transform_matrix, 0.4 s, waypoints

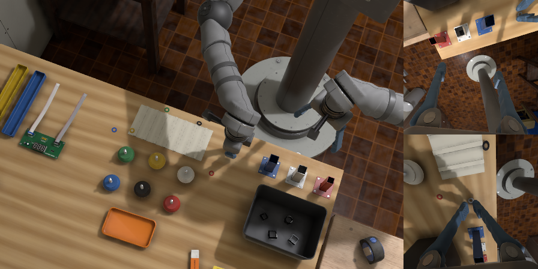R 614 -17 31, -1 0 -100, -98 -22 1, 11. L 471 158 150, 0 0 -100, -24 -97 0, 124. Camera 1110 132 1492, -31 -16 -94, -55 83 4
right matrix: 0.217 -0.976 -0.010 0.614 -0.976 -0.217 0.002 -0.017 -0.004 0.009 -1.000 0.031; gripper: 0.011
left matrix: 0.972 -0.235 0.001 0.471 -0.235 -0.972 -0.001 0.158 0.001 0.001 -1.000 0.150; gripper: 0.124

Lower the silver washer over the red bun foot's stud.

right matrix: 0.217 -0.976 -0.010 0.615 -0.976 -0.218 0.003 -0.026 -0.005 0.009 -1.000 0.010
left matrix: 0.972 -0.235 0.001 0.472 -0.235 -0.972 0.000 0.158 0.001 0.000 -1.000 0.150
